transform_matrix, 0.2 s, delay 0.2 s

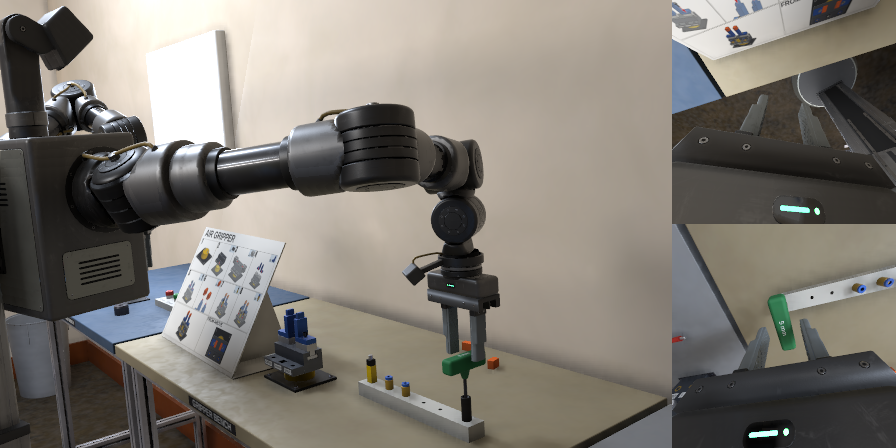R 403 -600 142, 0 0 -100, 26 97 0, 44. L 370 183 227, 0 0 -100, -71 -70 0, 44. Base. Camera -523 -1140 500, 76 64 -14, 64 -77 -7
right matrix: -0.966 0.257 -0.003 0.403 0.257 0.966 -0.003 -0.600 0.002 -0.004 -1.000 0.142; gripper: 0.044
left matrix: 0.705 -0.710 -0.002 0.370 -0.710 -0.705 0.000 0.183 -0.002 0.001 -1.000 0.227; gripper: 0.044
base: 0.000 0.000 0.000

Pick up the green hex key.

right matrix: -0.966 0.258 -0.002 0.402 0.258 0.966 -0.003 -0.601 0.001 -0.003 -1.000 0.110
left matrix: 0.705 -0.710 -0.003 0.370 -0.710 -0.705 0.000 0.183 -0.002 0.002 -1.000 0.227
